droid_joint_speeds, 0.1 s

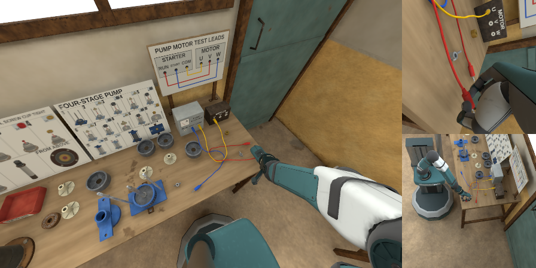R joints -56 21 132 -19 -44, 343 405 29, 50 0 -87, 0 100 0, 2, tips 18 34 106, 18 58 107, 6 44 63. Torso joints 528. Base. Head 70 56. Camera -36 240 667, 19 52 -83, 94 -34 0

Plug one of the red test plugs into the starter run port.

[-0.13, -0.26, -0.06, 0.47, -0.30, 1.00, 0.000, 0.000, 0.000, 0.000, 0.000, 0.000, 0.000, 0.000, 0.000, -0.001, 0.000, 0.000, 0.00, 0.00, 0.00]
